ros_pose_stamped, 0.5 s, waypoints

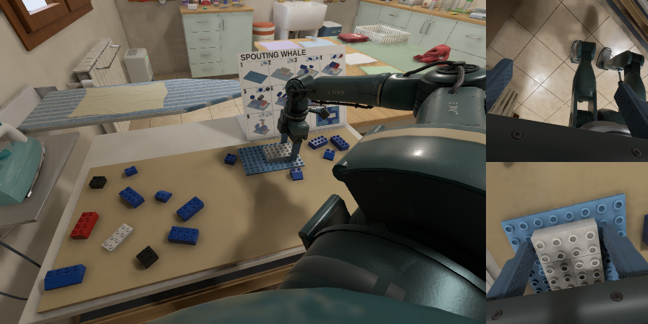R 375 -559 859, 1 0 -100, -85 53 0, 73. L 300 282 1126, 0 0 -100, 0 -100 0, 110. Base. Head -45 43. Camera 88 -59 1312, 52 -52 -68, -71 -71 0
right_pose: {position: {x: 0.3747, y: -0.5590, z: 0.8590}, orientation: {x: -0.485, y: 0.874, z: 0.000, w: 0.003}}
right_gripper: {position: 0.0735}
left_pose: {position: {x: 0.3004, y: 0.2821, z: 1.1256}, orientation: {x: 1.000, y: 0.000, z: 0.000, w: 0.000}}
left_gripper: {position: 0.1100}
base: {forward: 0.0000, left: 0.0000, turn_left: 0.000}
head: {pan: -0.787, tilt: 0.743}

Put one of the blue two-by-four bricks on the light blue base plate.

right_pose: {position: {x: 0.3577, y: -0.5991, z: 0.8939}, orientation: {x: -0.534, y: 0.845, z: -0.001, w: 0.004}}
right_gripper: {position: 0.0475}
left_pose: {position: {x: 0.3006, y: 0.2819, z: 1.1253}, orientation: {x: 1.000, y: 0.000, z: 0.000, w: 0.000}}
